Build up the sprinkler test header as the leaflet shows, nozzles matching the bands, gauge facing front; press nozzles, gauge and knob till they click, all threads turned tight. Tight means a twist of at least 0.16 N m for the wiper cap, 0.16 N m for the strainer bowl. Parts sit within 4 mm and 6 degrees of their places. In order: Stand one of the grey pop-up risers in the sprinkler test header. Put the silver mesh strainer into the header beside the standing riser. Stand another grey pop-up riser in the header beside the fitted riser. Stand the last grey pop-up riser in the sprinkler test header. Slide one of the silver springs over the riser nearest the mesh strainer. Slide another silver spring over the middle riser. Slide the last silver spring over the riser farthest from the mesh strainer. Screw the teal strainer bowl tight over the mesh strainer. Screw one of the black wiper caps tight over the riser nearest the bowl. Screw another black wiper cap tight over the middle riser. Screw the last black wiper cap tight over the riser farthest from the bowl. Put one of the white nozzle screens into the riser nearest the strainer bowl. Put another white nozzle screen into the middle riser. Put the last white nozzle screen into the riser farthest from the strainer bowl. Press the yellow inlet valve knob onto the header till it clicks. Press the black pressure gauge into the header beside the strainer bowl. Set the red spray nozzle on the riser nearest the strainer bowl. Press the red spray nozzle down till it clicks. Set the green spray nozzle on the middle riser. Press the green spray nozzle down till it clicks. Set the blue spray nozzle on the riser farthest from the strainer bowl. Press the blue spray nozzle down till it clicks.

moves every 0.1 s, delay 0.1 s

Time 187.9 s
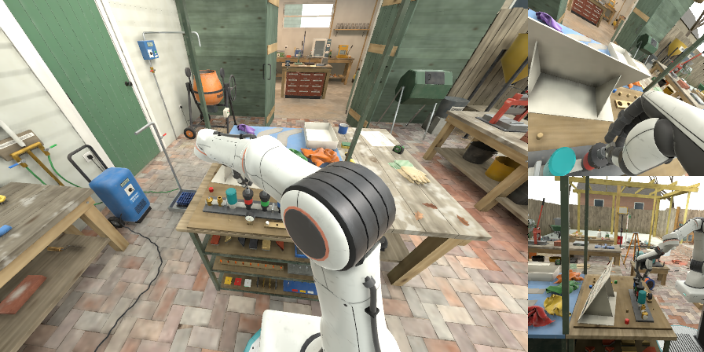C539 R482628393502600503567496574002t521554676i534578678m508576677r486561579l469560573e523540282 E506540

hold
R501499498
R501499497
R500500496501500500500
R500501496
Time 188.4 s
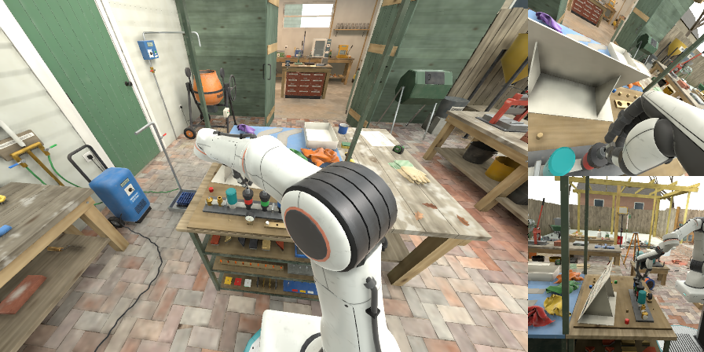C539 R482628393502600503567496574002t521554676i534578678m508576677r486561579l469560573e523540282 E506540

R501502497t501510497i498494498m500497499
R501502499
R501503499
R501503499
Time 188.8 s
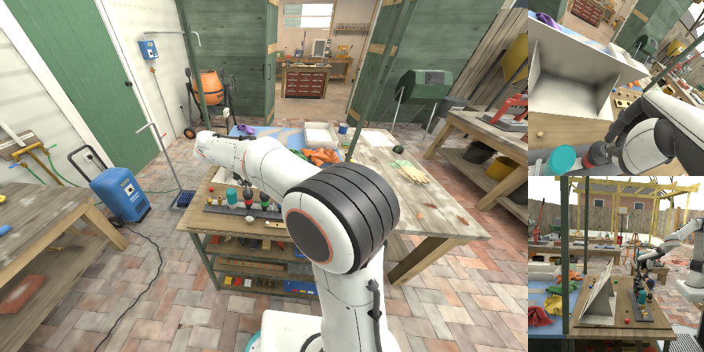C539 R482629392502600504567496574002t521554676i534578678m508576677r486561579l469560573e523540281 E506540

R501503499
R501503499
R501503499
R501503499
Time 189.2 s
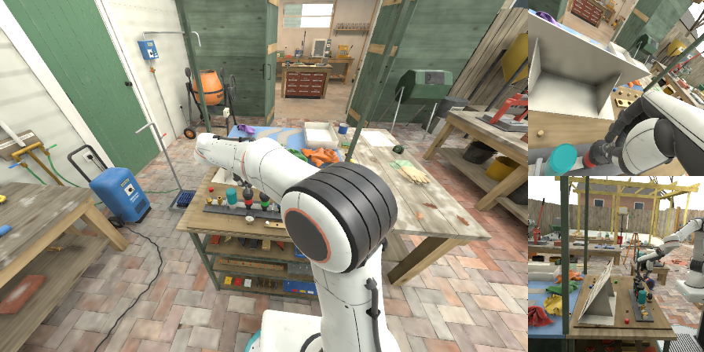C539 R482631392503600503567496574002t521554676i534578678m508576677r486561579l469560573e522540281 E506540

R501502499
R501502499
R501501499
hold
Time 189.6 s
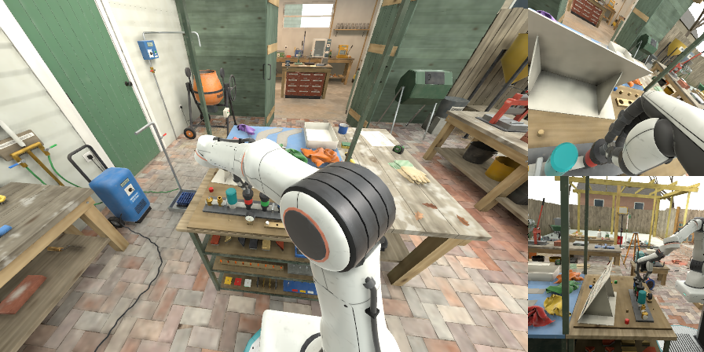C539 R482632392502600503567496574002t521554676i534578678m508576677r486561579l469560573e522540282 E506540

hold
Rt500507498i499495498m500498499
R501498499t500502500i500498500m500499500
Rt500499500i500501500m500501500
R501497499t500499500i500502500m500501500
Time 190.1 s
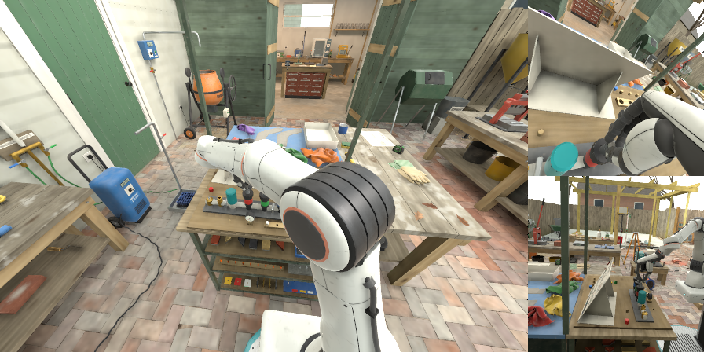C539 R482632392502600503567496574003t520553677i534578678m508577677r486561579l469560573e522540282 E506540

R500490499t500498500i499502500m500502500
R499482497500501500500t500498500i500502500m500503500
R496479491500502500500t500495500i500506500m500508500r500499502l500499502
R493482484500503500500t501494500i500507500m500509500l500500504
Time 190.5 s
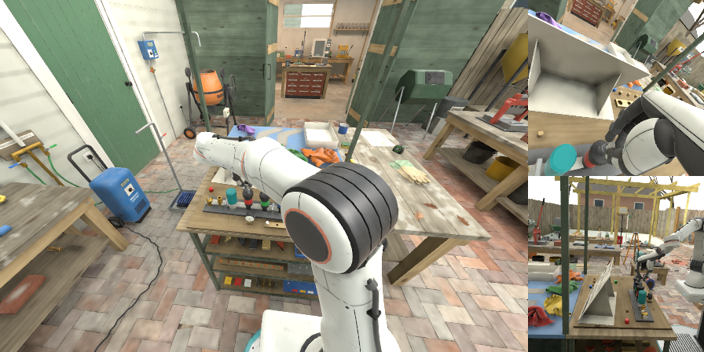C539 R482628391502600504567496574008t520551677i534581678m508579678r486561579l469560573e523540281 E506540

R494492476500505500500t501496500r500497508l500498505
R498503471500506500500i500502500m500502501r500498505l501497508
R509517468499508500500r500496506
R520528469499511500500r500498505l501498504
